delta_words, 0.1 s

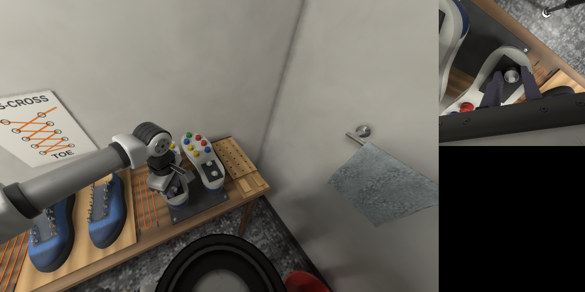R -149 467 257, 0 100 0, -26 0 -96, 30. Base. Camera 640, 0 72 70, 100 0 0

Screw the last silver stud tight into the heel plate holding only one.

R right 0 close 18 B500500500
